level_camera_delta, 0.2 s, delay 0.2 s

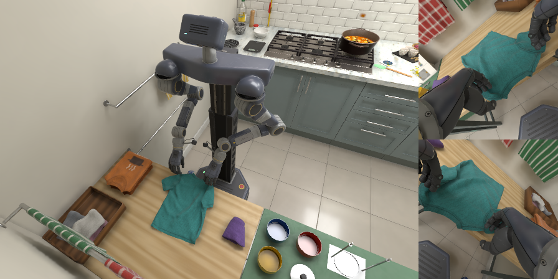R -235 1081 721, 7 100 -7, -31 -4 -95, 31, tips 15 24 124, 21 69 125, 4 70 125, -12 70 122, -27 71 109. L -62 1082 650, -10 100 1, 51 4 86, 30, tips 15 -24 124, 21 -70 126, 4 -70 125, -12 -70 122, -28 -72 109. Base. Camera 1899, -4 75 66, 100 6 0

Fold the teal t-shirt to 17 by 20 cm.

R496478502504499498499t500500500m500500500r500500500l500500500 L502478496504500498500t500500500i500500499m501500501r500500500l500500500 B500500500
